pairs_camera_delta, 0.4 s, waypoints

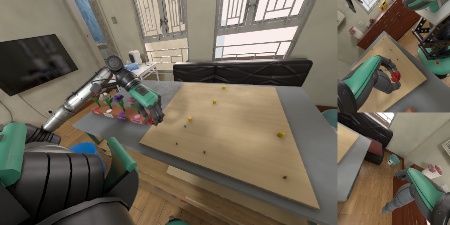R 505 26 -32, 16 77 62, 69 -54 49, 96, tips 15 -12 123, 21 106 124, 4 106 125, -13 107 122, -28 104 102. L -63 28 436, 18 77 62, -81 -23 53, 32, tips 15 -23 125, 24 -70 125, 6 -69 125, -10 -41 62, -21 -40 56. Base. Head 45 30. Camera 1216, -16 -77 -62

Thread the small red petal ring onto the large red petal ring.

R: position x=+0 y=+0 z=+0 | L: position x=-79 y=-56 z=+15 rotation rx=-2.7 ry=-13.2 rz=-10.4 grip=-14 thumb thumb_x=+2 thumb_y=-5 thumb_z=-1 index index_x=+0 index_y=+3 index_z=-1 middle middle_x=+0 middle_y=+2 middle_z=-1 ring ring_x=+0 ring_y=+1 ring_z=+1 little little_x=+0 little_y=+0 little_z=+0 | base forward=+0 left=+0 turn_left=+0.0
